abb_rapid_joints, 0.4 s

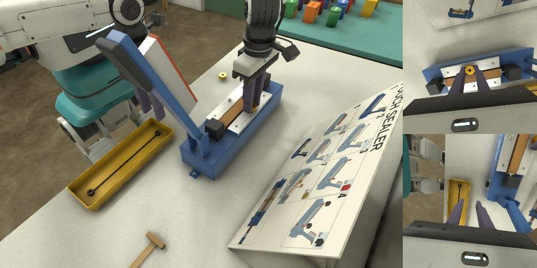R joints 120 23 -102 106 -63 84 -16, 384 -55 954, 0 0 -100, 100 7 0, 38. L joints 103 29 -98 79 102 -91 -130, 533 161 904, -1 0 -100, 1 -100 0, 27. Torso joints 269. Camera 804 -300 1385, -48 46 -75, 74 67 -6
T_ROB_R: MoveAbsJ [120.1,23.1,-101.8,105.8,-63.2,83.6,-15.9], vmax, fine, tool0;
T_ROB_R: g_MoveTo 38.0;
T_ROB_L: MoveAbsJ [103.4,29.2,-98.4,79.1,102.1,-90.7,-130.5], vmax, fine, tool0;
T_ROB_L: g_MoveTo 27.5;
Set_torso [269.2];

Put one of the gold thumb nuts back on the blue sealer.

T_ROB_L: MoveAbsJ [103.6,29.4,-98.3,79.2,101.9,-90.6,-130.1], vmax, fine, tool0;
T_ROB_L: g_MoveTo 42.5;
